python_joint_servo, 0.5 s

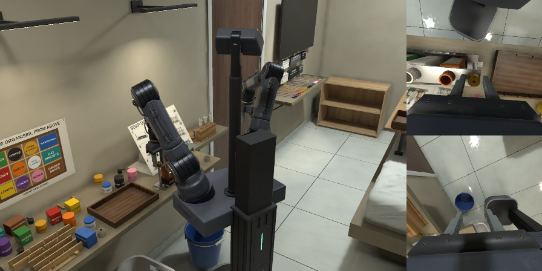R joints 34 15 8 95 -22 63 70, 402 -440 196, 0 0 -100, -100 -4 0, 55. L joints -6 16 5 124 -29 48 -128, 350 182 147, -1 0 -100, -35 94 0, 40. Torso joints 580. Base. Camera -1052 829 982, 76 -50 -41, -56 -83 -2
right.servo_j([0.590, 0.264, 0.143, 1.652, -0.389, 1.100, 1.229])
right.gripper.move(0.055)
left.servo_j([-0.097, 0.279, 0.088, 2.162, -0.499, 0.839, -2.237])
left.gripper.move(0.040)
torso.move(0.580)
base.move(0.000, 0.000, 0.000)

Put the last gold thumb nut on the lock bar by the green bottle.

left.servo_j([-0.105, 0.210, 0.114, 2.126, -0.453, 0.936, -2.280])
